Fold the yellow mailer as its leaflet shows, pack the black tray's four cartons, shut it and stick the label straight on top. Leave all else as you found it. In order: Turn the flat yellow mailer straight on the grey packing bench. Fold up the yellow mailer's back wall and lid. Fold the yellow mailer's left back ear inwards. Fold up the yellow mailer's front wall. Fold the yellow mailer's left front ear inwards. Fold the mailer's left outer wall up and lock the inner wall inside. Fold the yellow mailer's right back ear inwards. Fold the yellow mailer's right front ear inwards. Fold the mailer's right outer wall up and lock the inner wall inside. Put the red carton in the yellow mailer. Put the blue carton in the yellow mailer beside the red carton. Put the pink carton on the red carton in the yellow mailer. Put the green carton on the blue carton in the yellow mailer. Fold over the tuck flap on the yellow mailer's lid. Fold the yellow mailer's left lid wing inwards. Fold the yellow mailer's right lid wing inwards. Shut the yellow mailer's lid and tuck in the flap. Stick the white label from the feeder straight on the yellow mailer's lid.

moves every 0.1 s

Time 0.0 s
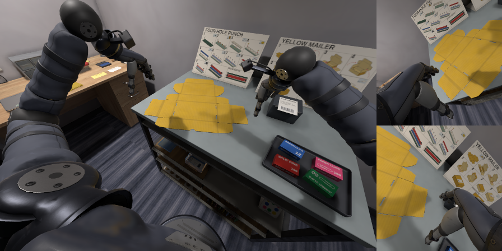C547 R570581352500600500544500590096t515488623i521606624m504606625r487607622l472604602e607564272 L456564363500600500456500410096t515512623i521394624m504394625r487393622l472396602e390567314 E526547

hold
E489499
E464496
E433493
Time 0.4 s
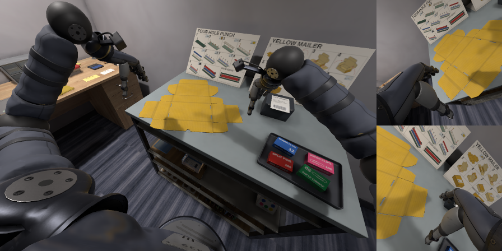C546 R560581357500600500537500593096t515488623i521606624m504606625r487607622l472604602e604564281 L446564359500600500464500407096t515512623i521394624m504394625r487393622l472396602e384567305 E521546

E409490
E406490
E425492
hold
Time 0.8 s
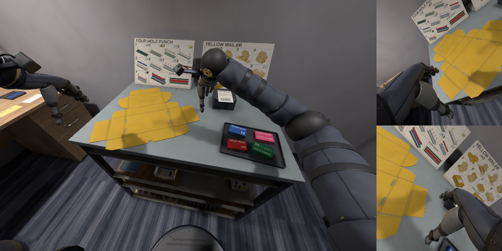C544 R511582370500600500501500600096t515488623i521606624m504606625r487607622l472604602e579565314 L404565331500600500499500400096t515512623i521394624m504394625r487393622l472396602e365568258 E500544

hold
hold
hold
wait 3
R500498500 L500498500
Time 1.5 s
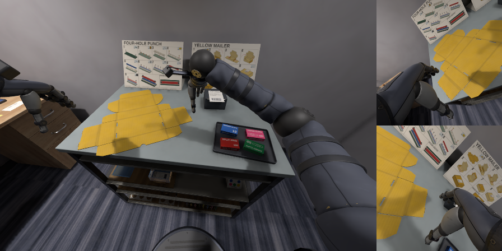C544 R505582370500600500497500600096t515488623i521606624m504606625r487607622l472604602e575565317 L399565326500600500503500400096t515512623i521394624m504394625r487393622l472396602e364568253 E498544

R500493500e500493500 L500493500e500493500
R500486500e500486500 L500486500e500485499
R500479499e500479500 L500479499e500479499
R500474499e500476500 L501474499e501477503
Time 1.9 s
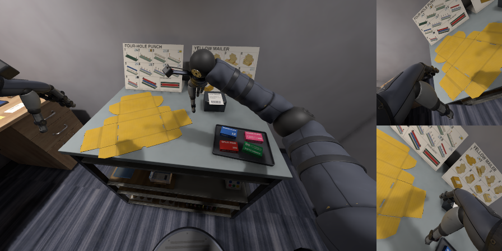C544 R505582371500600500497500600096t515488623i521606624m504606625r487607622l472604602e575563317 L399565326500600500503500400096t515512623i521394624m504394625r487393622l472396602e364567253 E498544

R500472500e499474500 L501472500e501476505
R500474500e500476500 L500474500e501476503
R500477500e500477500 L500477500e500477500
R500477500e500477500 L500477500e500477500
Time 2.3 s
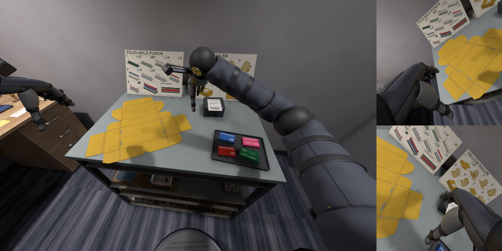C544 R505581370500600500497500600096t515488623i521606624m504606625r487607622l472604602e575564317 L399563326500600500504500400096t515512623i521394624m504394625r487393622l472396602e364568254 E498544

R501477500e500478500 L500477500e500477500
R501478499e500478500 L500478500e500478500
R500482499e501480500 L501481500e499479497
R500487500e501484499 L501487500e498481494
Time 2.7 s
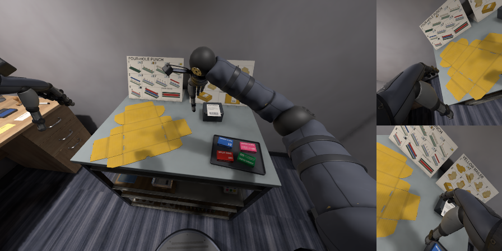C544 R505581370500600500497500600096t515488623i521606624m504606625r487607622l472604602e575564317 L399563326500600500503500400096t515512623i521394624m504394625r487393622l472396602e364568254 E498544

hold
hold
hold
hold
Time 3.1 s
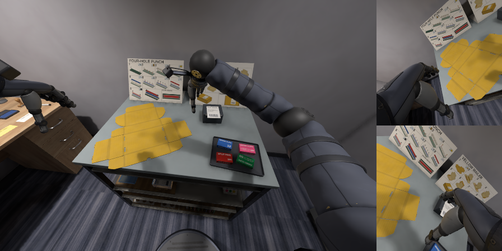C544 R505582370500600500497500600096t515488623i521606624m504606625r487607622l472604602e575565317 L400565326500600500504500400096t515512623i521394624m504394625r487393622l472396602e364568253 E498544

hold
L500499499
B499500505
B498500513
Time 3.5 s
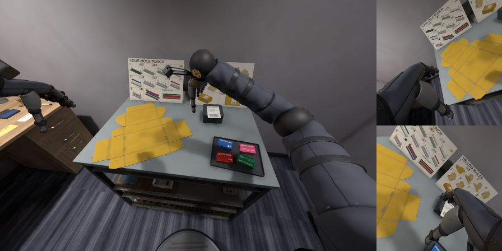C544 R505582370500600500497500600096t515488623i521606624m504606625r487607622l472604602e576565317 L399565326500600500503500400096t515512623i521394624m504394625r487393622l472396602e364568253 E498544

B497500523
R498499499 B496500531
L498500498 B494500539
B493500546
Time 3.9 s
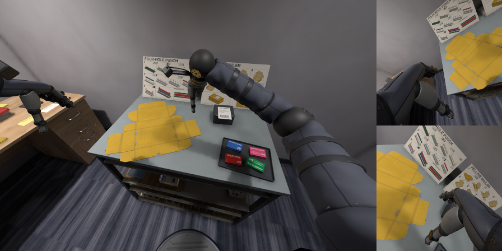C544 R505582370500600500497500600096t515488623i521606624m504606625r487607622l472604602e577565316 L399565326500600500504500400096t515512623i521394624m504394625r487393622l472396602e365568255 E498544

B492500554
R499499499 L500499499 B491500560
B490499566
B489499571
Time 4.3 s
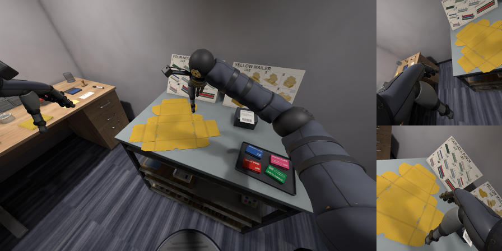C544 R505582370500600500497500600096t515488623i521606624m504606625r487607622l472604602e575565317 L399565326500600500503500400096t515512623i521394624m504394625r487393622l472396602e364568252 E498544

B488499575
R500500499 B488499577
L500499499 B488499580
R500500500 B487499582
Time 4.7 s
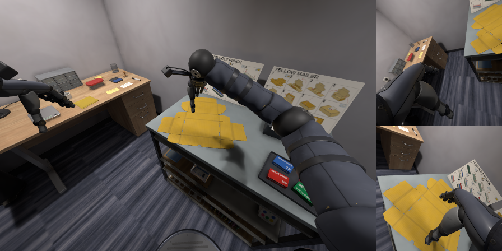C544 R505582370500600500497500600096t515488623i521606624m504606625r487607622l472604602e578565316 L399565326500600500503500400096t515512623i521394624m504394625r487393622l472396602e365568257 E498544

B487499584
B487499583
B488499582
B488499579
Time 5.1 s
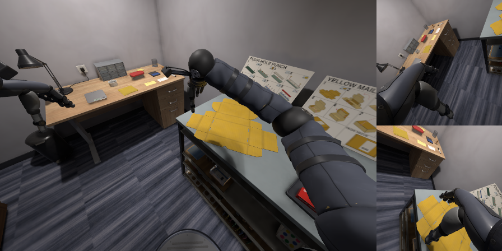C544 R505582371500600500497500600096t515488623i521606624m504606625r487607622l472604602e575565318 L399565326500600500503500400096t515512623i521394624m504394625r487393622l472396602e364568252 E498544

B489499576
B489499572
B490499568
B490499562
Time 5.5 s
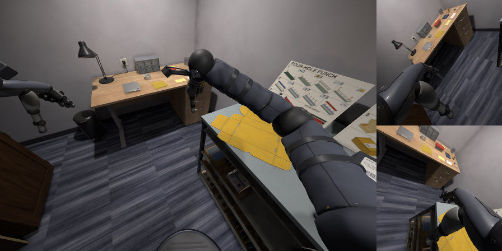C544 R505582371500600500497500600096t515488623i521606624m504606625r487607622l472604602e577565316 L399565326500600500503500400096t515512623i521394624m504394625r487393622l472396602e365568256 E498544

B491499555
R502500500 B492499548
B494499541
L502500501 B495500534
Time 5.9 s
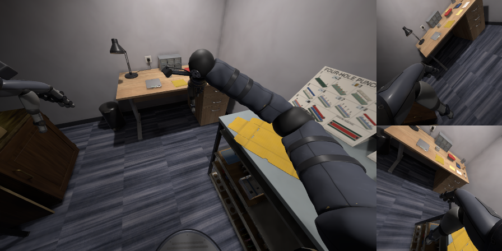C544 R505582371500600500497500600096t515488623i521606624m504606625r487607622l472604602e576565317 L399564326500600500504500400096t515512623i521394624m504394625r487393622l472396602e364568254 E498544

B497500525
R502500500 B498500517
L502500501 B499500508
B503500503
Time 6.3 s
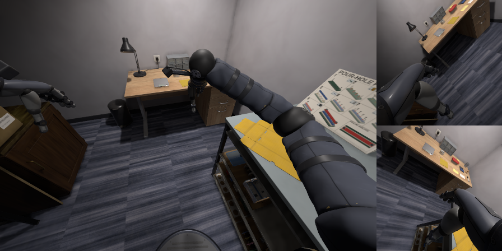C544 R505582370500600500497500600096t515488623i521606624m504606625r487607622l472604602e575565317 L400565326500600500503500400096t515512623i521394624m504394625r487393622l472396602e364568253 E498544

B511500501
B521500502
B531500504
B540500506
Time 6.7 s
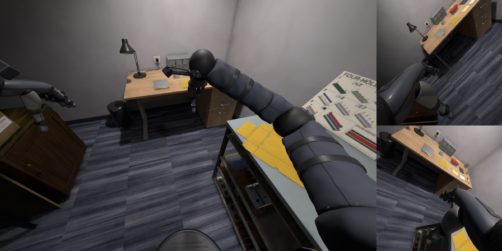C544 R505582371500600500497500600096t515488623i521606624m504606625r487607622l472604602e575565316 L400564326500600501504501400096t515512623i521394624m504394625r487393622l472396602e364568251 E498544

B548500507
B555500508
B561500508
B565501509
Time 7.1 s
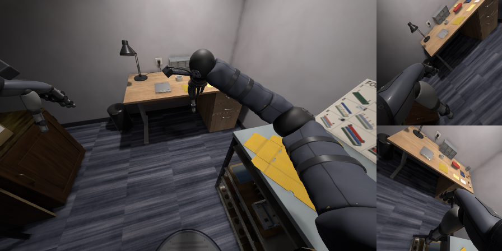C544 R505582371500600500497500600096t515488623i521606624m504606625r487607622l472604602e576565314 L400564326500600501503501400096t515512623i521394624m504394625r487393622l472396602e364568250 E498544

B568501509
B569501507
B569500506
B567500507
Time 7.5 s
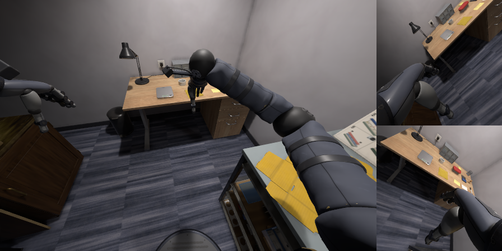C544 R505582370500600500497500600096t515488623i521606624m504606625r487607622l472604602e576565313 L400565326500600500503500400096t515512623i521394624m504394625r487393622l472396602e364568249 E498544

B563500507
B558500507
B551500507
B544500506
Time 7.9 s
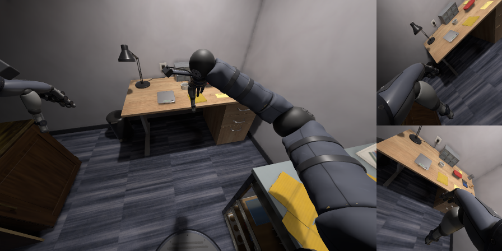C544 R505582370500600500497500600096t515488623i521606624m504606625r487607622l472604602e575565317 L400565326500600500503500400096t515512623i521394624m504394625r487393622l472396602e364568252 E498544

B536500504
B527500503
R501499498 B516500502
B507500500
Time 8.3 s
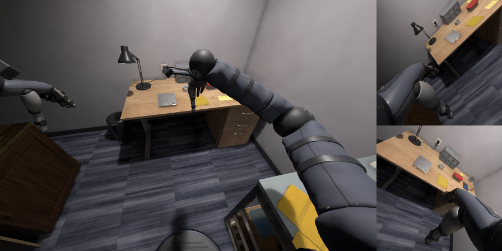C544 R505582370500600499497501600096t515488623i521606624m504606625r487607622l472604602e575565316 L400565326500600500503500400096t515512623i521394624m504394625r487393622l472396602e364568251 E498544

B501500496
L500498497 B498500488
B497500480
L502500502 B497500472
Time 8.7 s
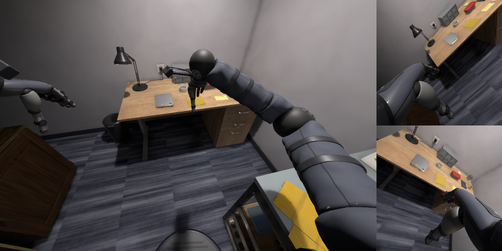C544 R505582370500600500497500600096t515488623i521606624m504606625r487607622l472604602e575565318 L400564326500600500503500400096t515512623i521394624m504394625r487393622l472396602e364568252 E498544

R502501501 B497500465
R502500500 B496500459
B495500453
R501499499 B494500447
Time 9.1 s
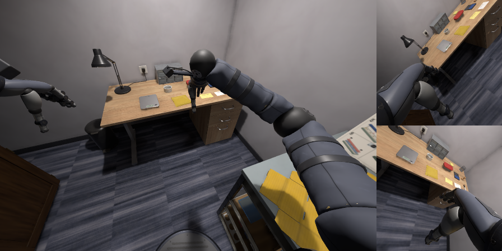C544 R506582370500600500497500600096t515488623i521606624m504606625r487607622l472604602e574565319 L400565327500600500503500400096t515512623i521394624m504394625r487393622l472396602e364568251 E498544

B494501441
B493501436
L501500501 B492501432
B492501428
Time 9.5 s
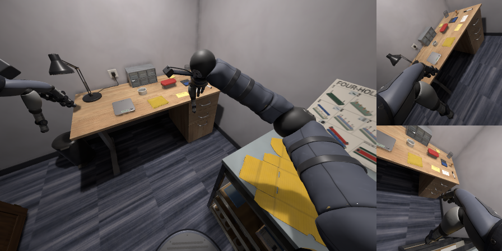C544 R506582370500600500497500600096t515488623i521606624m504606625r487607622l472604602e573565319 L400565327500600500503500400096t515512623i521394624m504394625r487393622l472396602e363568250 E498544

R501499499 L501499499 B492501424
B492501421
L501500500 B491501419
B491501417
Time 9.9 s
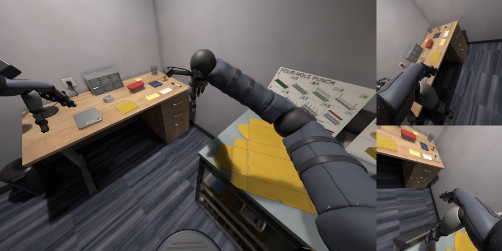C544 R506582370500600500497500600096t515488623i521606624m504606625r487607622l472604602e573565320 L400565327500600500503500400096t515512623i521394624m504394625r487393622l472396602e363568249 E498544

B491501416
B491501415
B491501416
B491501417
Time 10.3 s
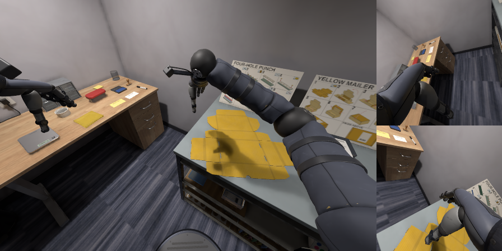C544 R506582370500600500497500600096t515488623i521606624m504606625r487607622l472604602e573565320 L400565327500600500503500400096t515512623i521394624m504394625r487393622l472396602e363568250 E498544

B491501419
B491501421
B492501424
B493501428
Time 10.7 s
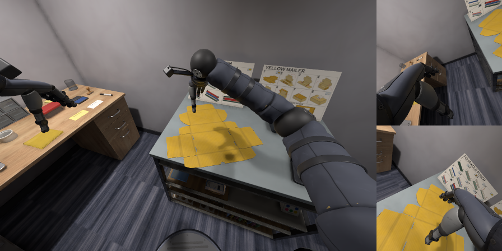C544 R506582371500600500497500600096t515488623i521606624m504606625r487607622l472604602e576565317 L400565327500600500503500400096t515512623i521394624m504394625r487393622l472396602e364568254 E498544

B493501432
B493501437
B494501443
B495501448
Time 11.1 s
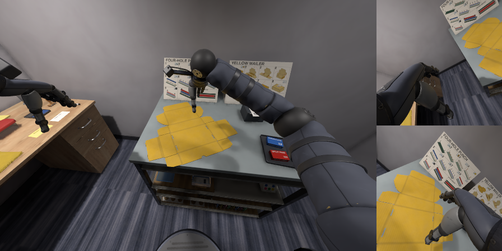C544 R506582371500600500497500600096t515488623i521606624m504606625r487607622l472604602e574565319 L400564327500600500503500400096t515512623i521394624m504394625r487393622l472396602e363568251 E498544

R499500500 L499500499 B495501454
B496501460
B497501468
R499500499 B497501475
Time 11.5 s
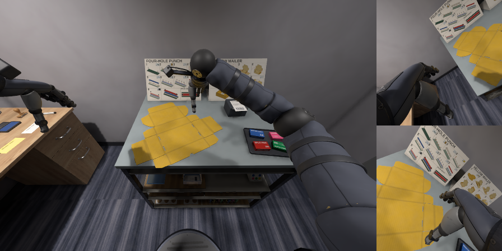C544 R506582371500600500497500600096t515488623i521606624m504606625r487607622l472604602e575565318 L400565327500600500503500400096t515512623i521394624m504394625r487393622l472396602e364568252 E498544

L499500500 B498501482
R498500499 L498500499 B499501489
hold
hold
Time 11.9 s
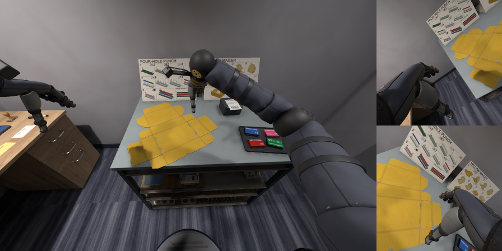C544 R505582370500600500497500600096t515488623i521606624m504606625r487607622l472604602e575565317 L399565326500600500504500400096t515512623i521394624m504394625r487393622l472396602e364568253 E498544

hold
hold
R501499500
hold
hold
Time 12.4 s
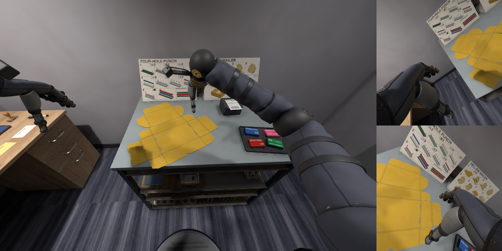C544 R505582370500600500497500600096t515488623i521606624m504606625r487607622l472604602e575565317 L399565326500600500504500400096t515512623i521394624m504394625r487393622l472396602e364568253 E498544

B500500500
Lt509495502i500496498m500499500
Lt540471500i501488494m500489498r500496499l500499499
Lt559440485i504472483m500473493r498485494l497496497
Lt548416465i505464474m500465486r497476489l493488491
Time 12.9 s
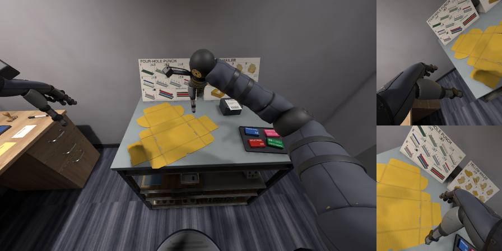C544 R505582370500600500497500600096t515488623i521606624m504606625r487607622l472604602e575565317 L399565326500600500504500400082t566473618i523378616m504375622r486384618l471396602e364568253 E498544

Lt506412453i505471476m500470483r496474484l489482485
Lt482439464i502487487m500484488r497482487l491484485
Li501496495m500490491r498490491
Lt489491495m501494494r499491491l498497496
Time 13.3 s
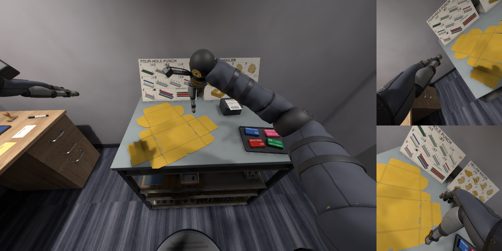C544 R505582370500600500497500600096t515488623i521606624m504606625r487607622l472604602e575565317 L399565326500600500503500400029t559399576i526359601m504350605r483360603l461378587e364568253 E498544

Lt494497499m501495495l499498498
Rt509505502i500504498m500501500 Ll499500499
Rt540530500i501512494m500511498r500505499l500501499 Lm500499499r500499499
Rt559560485i504528483m500526493r498515494l497504497 Lt500499499l500499499
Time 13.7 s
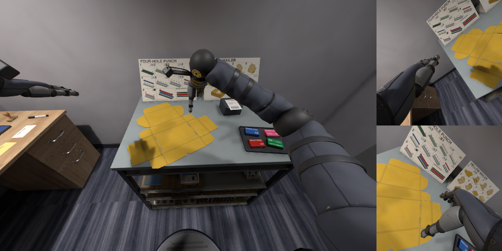C544 R505582370500600500497500600093t540503625i521610622m504613625r487610621l472604602e575565317 L399565326500600500503500400029t555397575i526359601m505347602r482355597l460378586e364568253 E498544

Rt548584465i505536474m500535486r497524488l493512491
Rt506587453i505529476m500530483r496526484l489518485
Rt482561464i502513487m501518488l491516485
Ri501504495m501512489r498510492 Lt501500500
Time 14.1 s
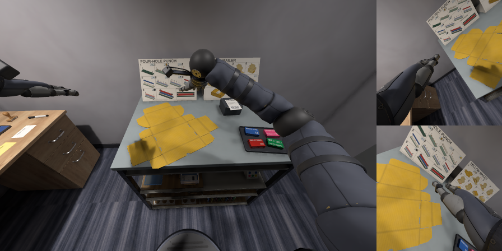C544 R505582370500600500497500600032t564598578i526641600m504649607r483638605l462621588e575565317 L399565326500600500503500400028t556396574i526359600m505347602r482355597l460377585e364568253 E498544

Rt489510494r499508492
Rt494503499m500503496r499506493l499502497
R506504500500495500500 L503504499500503500500
R516509500501488500500l499500499 L508509499500507500500t498500501
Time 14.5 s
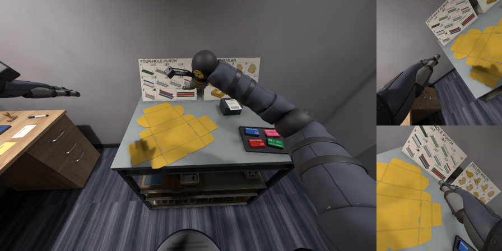C544 R506583370500600500494500600028t555603575i526641601m505653602r482644598l461622587e577565317 L400565326500600500502500400029t558396574i526359600m505347602r482355597l460377585e364568252 E498544

R527515501501480501500t500501499 L515519499501513500500
R534520504501474501500l500500499 L522529499502519499500
R537524507501471501500l500500499 L525537499502523499500t499499500
R536525509501470501500l500503496 L524542501501523499500e502520490
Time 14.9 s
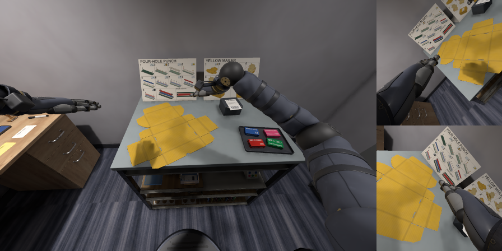C544 R521592373499600501454498589028t556604574i526641601m505653602r482644597l461619590e593573310 L409579326501600502472502404028t556396575i526359600m505347602r482355597l460377585e363571245 E498544

R534527512501470501500t501500500 L522546504501522499500e506529498
R533529516501471501500l499504495 L521548505501520499500t501500500
R532533518501471501500 L520550506501518500500
R530536520501470501500 L519553505502516500500t499500500
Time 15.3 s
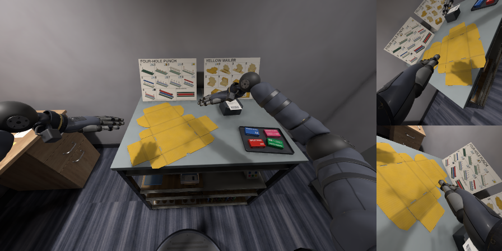C544 R535605379497600501421496561028t557604574i526641600m505653602r482644597l461620589e601578303 L418600328502600503445504417029t557396574i526359600m505347602r482355597l460377585e366583245 E498544

R526542521501471501500t499500500 L516556505501513499500t501500500
R521547520501474500500 L512558504501510499500t499500500
R515552516502480500500 L508558504501507500500
R509554510502487500500 L505558502500504500500
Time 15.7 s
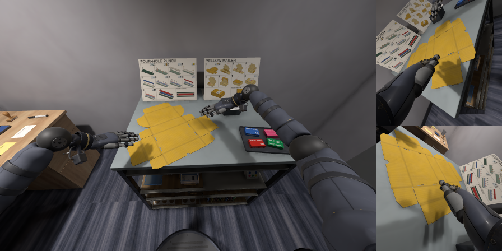C544 R543626387495600501405495531028t555604574i526641600m505653602r482644597l461620589e592584306 L423625330503600504434505425028t555396574i526359600m505347602r482355597l460377585e371594242 E498544

R505545504501494500500 L503547500500502500500
R502531501 L501533499
R501516500 L500517500
R500506500500500499500 L500506500
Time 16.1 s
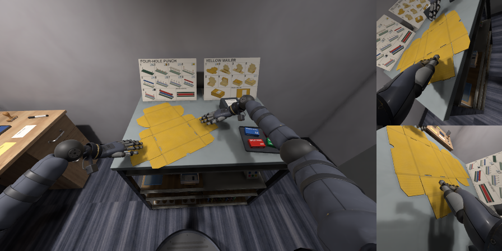C544 R544638388495600501404494528028t555604574i526641600m505653602r482644597l461620588e587588307 L424638330503600504433505426028t555396574i526359600m505347602r482355598l460377585e374600240 E498544

R500500500
hold
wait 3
L500499500
hold
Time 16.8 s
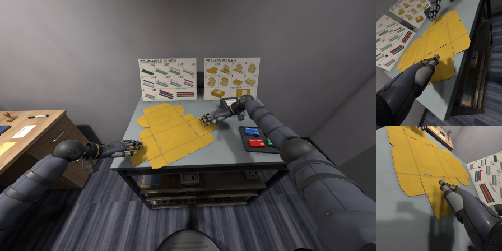C544 R544638388495600501404495528028t555604574i526641600m505653602r482644597l461621588e587588307 L424638330503600504433505426029t555396574i526359600m505347602r482355598l460377585e374600240 E498544

hold
R501506501 L501505500
R501512502 L502511500
R501515502500499500500 L502515500
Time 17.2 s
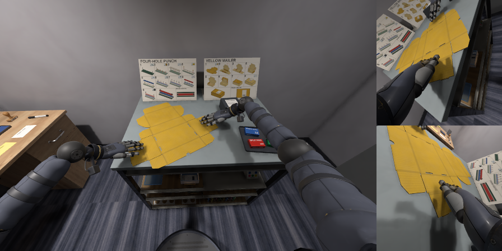C544 R544641388495600501404495527028t556604574i526641600m505653602r482644597l461621588e586589308 L424641330503600504433505426029t555396574i526359600m505347602r482355598l460377585e374601240 E498544

R502514501 L500515499
R503511499 L498512497
R504508498 L497509496
R505506494500501500500 L496505496500501500500
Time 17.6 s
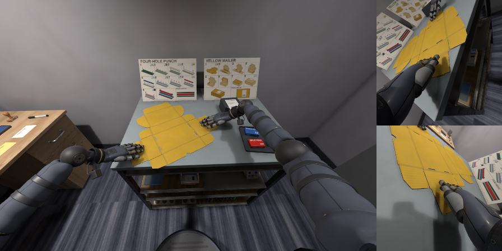C544 R545645388494600501404494527030t556604574i526642599m504655600r482644597l460621588e584590308 L424645330504600505433506426030t555396574i526358599m504345599r482355598l460377585e375603238 E498544

R505504488500503499500i501502497m500498503e521506488 L496503497499502500500i500499498
R505503477500505499500m500497504 L494503496499504501500i501499498m500503504
R507503466499506499500i501501497 L493502494499506501500i501499497m500504505
R509503456499508499500i501501497m500497504 L492502493499509501500i501499497
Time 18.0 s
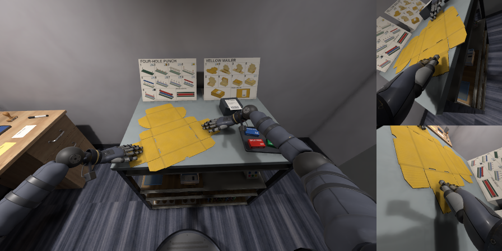C544 R547645377494600502406494534030t555604574i526643598m504656599r482645597l460621588e597594299 L421645328505600505428507431031t555396574i526357598m504344599r482355597l460377585e374601236 E498544

R510503448499510499500i501501497 L492502492499510501500i501499497
R511503440499511499500i501501497 L494502492499511501500i501499497m500505505
R512502435499512499500i501501496e549489448 L497502492498512501500i501499496m500505506
R514502434499512499500m501496505e545480448 L500502493498513501500m500506507
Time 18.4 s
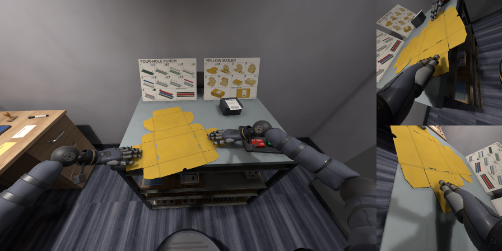C544 R552645352495600504414493550031t556604574i527644596m504656599r482645597l460621588e618594278 L419645325505600504418507443031t555396574i527356597m504344599r482355597l460377585e372599237 E498544

R514503435498512499500i501501496 L503502493499513501500i501499496
R514502438498512499500i500500501m501495505 L506502494499513501500i499500500m501507508
R513502443498511499500i499498503 L508502495499511501500i499501503
R512502451498509500500i499498504 L509502496499510502500
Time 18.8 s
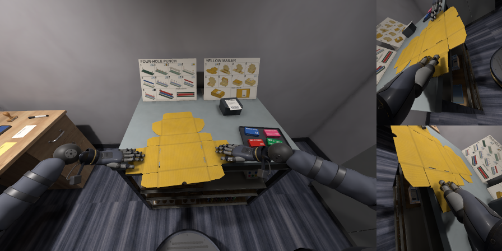C544 R558645328496600505423494564031t556604574i527643596m505656599r482645597l460621588e632582258 L422645323506600504410507458031t555396574i527356596m503345600r482355597l460377585e373599239 E498544

R510502460498507500500i500499501m500492508 L509502497498508502500m502507508
R508502472498505499500m499493507 L507502498498506501500i500499500
R505502483498503499500 L504502498499504501500i500499500
R503503491498502499500m499495506 L502503498
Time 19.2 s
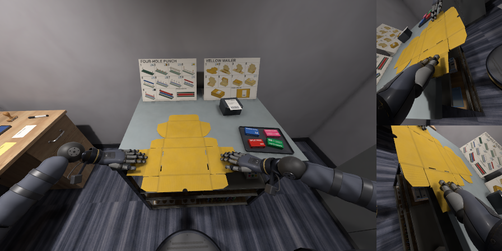C544 R560645317495600505427493568030t556604574i527643597m505655599r482645597l460621587e636573250 L425645322507600503407507465030t555396574i527356597m503346601r482355597l460377585e374600241 E498544

Lm503506506
hold
Rm499492508l500500499 Lm503507507
R501501499m499492509r500499502 L500501499m503507507
R501493499r500500501 L500494499
